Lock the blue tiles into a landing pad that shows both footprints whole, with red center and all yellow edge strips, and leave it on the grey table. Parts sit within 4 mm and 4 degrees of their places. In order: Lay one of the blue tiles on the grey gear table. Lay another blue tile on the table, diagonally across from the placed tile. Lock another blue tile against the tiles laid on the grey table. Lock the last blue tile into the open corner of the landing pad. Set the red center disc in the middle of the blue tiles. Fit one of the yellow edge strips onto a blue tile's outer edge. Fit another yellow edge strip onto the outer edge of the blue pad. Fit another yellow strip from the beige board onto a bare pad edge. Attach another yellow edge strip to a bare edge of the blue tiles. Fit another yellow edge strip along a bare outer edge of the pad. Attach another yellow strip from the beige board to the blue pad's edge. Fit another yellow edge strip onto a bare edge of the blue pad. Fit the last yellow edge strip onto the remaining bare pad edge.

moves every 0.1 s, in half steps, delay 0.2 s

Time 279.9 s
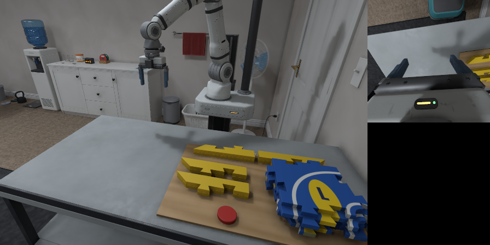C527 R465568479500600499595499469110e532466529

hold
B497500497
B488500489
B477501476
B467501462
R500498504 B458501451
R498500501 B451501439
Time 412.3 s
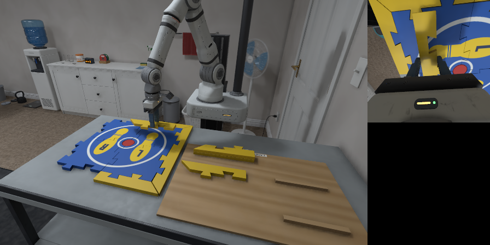C527 R463611467500600500473500404043e503475502

R410500594
R411500592
R419500584502502499500
R430504574
R450520553
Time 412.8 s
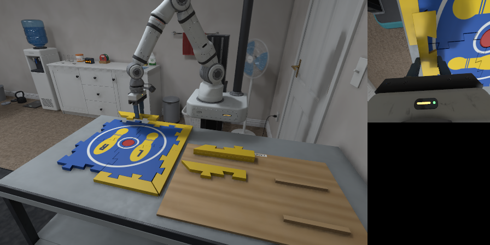C527 R440611491500600500473500404043e492477514

R467538532
R483540513
R493532505
R500516500
hold
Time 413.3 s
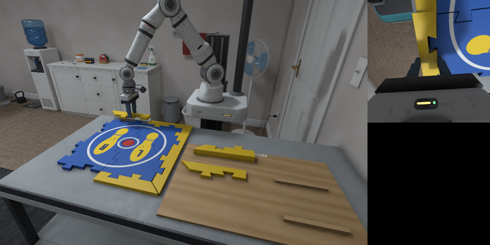C527 R428617503501600500472500404043e481483518

hold
hold
hold
R499500496
R497502493
R500508494
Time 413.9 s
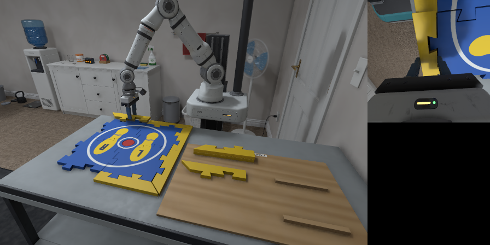C527 R428619503500600500472500404043e480484518

R501512497
R500512500
R500510500
hold
hold
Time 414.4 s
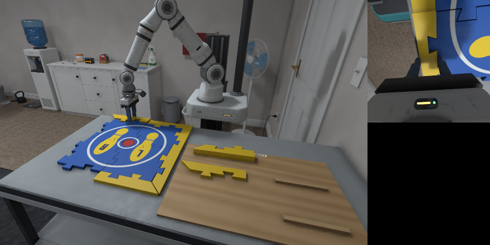C527 R428622502501600500472500404043e478486517

hold
R500500500498500501510
R500500500498500501509
R500500500500500500500
hold
R500492500
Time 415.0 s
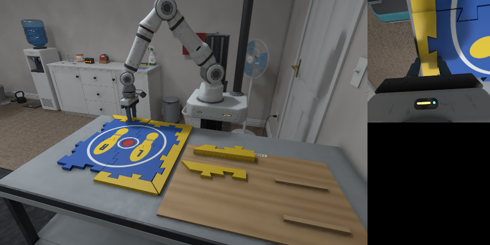C527 R428623502500600500472500404047e478486517

R501480502
R504462499
R507444495500496500500
R523438487500490500540
R544448475500480500500
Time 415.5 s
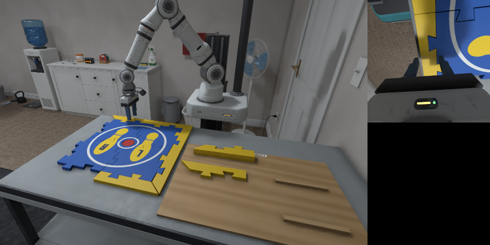C527 R428619502500600500472500404052e481484518

R569468457500470500500
R591488442500458500500
R607498432500452500500
R612500429500450500500
R612500429499450498500
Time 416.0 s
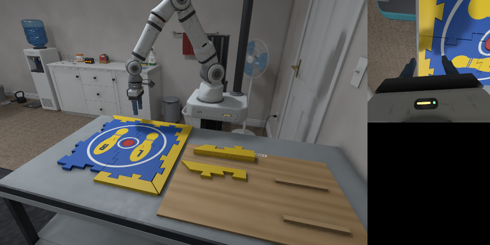C527 R442608494500600500493500400072e495475516

R612500429499448498500
R614500429499448498500
R614500429499450498500
R613500427499450498500
R613500427499450498500
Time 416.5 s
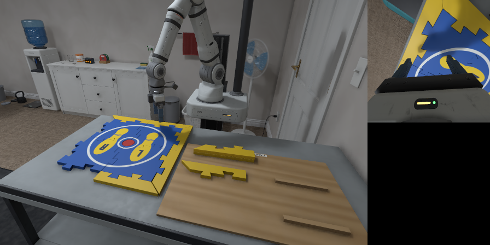C527 R472608476500600500538501408092e510471509

R613500427499448498500
R613500427499448498500
R613500427499448498500
R613500427499450498500
R613500427499450498500
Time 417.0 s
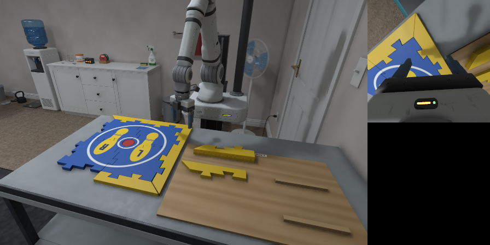C527 R501608457499600501575501434092e523470501

R613500427499450498500
R615500424499450498500
R615500426499450498500
R606502430499452498500
R594506438499458498500
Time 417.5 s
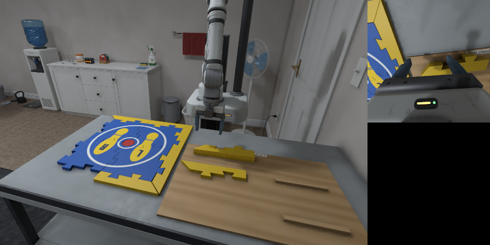C527 R531608439499600501597501474092e536472492

R571510451499468498500
R544514470499480498500
R520514486499490498500
hold
R501502497
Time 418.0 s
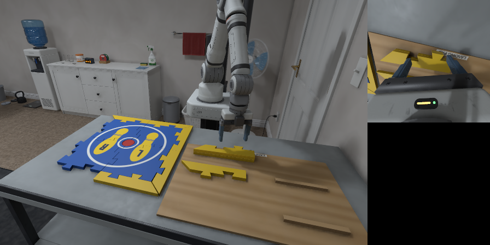C527 R552610426499600501600501507092e546477483

hold
hold
hold
R501512502
R499526503
R501534502500498500500
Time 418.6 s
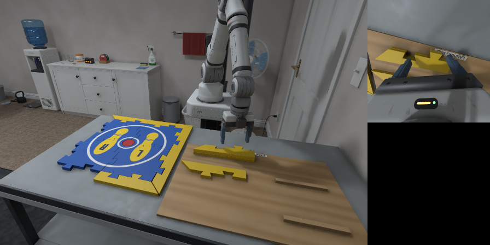C527 R553611425500600500600500509092e546478482

R500530500500498500460
R500520500500500500460
R500510500500500500460
R500502500500500500460
R500500500500500500490
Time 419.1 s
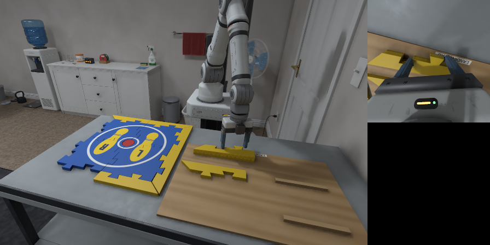C527 R553618425500600500600500509083e547481477

R500500500500500500490
R500500500498500501490
hold
R500500500500500500500
hold
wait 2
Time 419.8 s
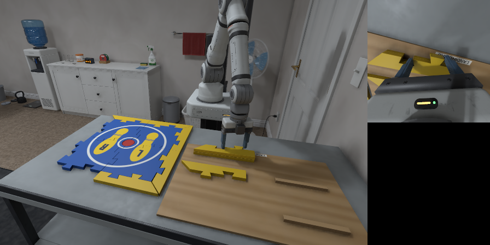C527 R553618425500600500600500509082e547481477

R498488501
R491476499
R471470496
R446472493
R414482488500502500500
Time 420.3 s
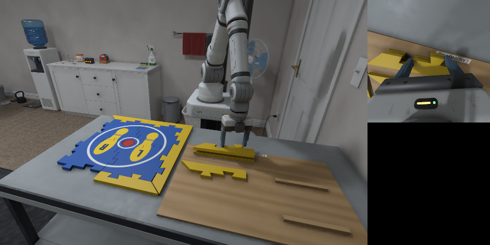C527 R552615425500600500600500509082e546480478

R389492484
R373500482
R369500482
R367500482
R366498480499502503500
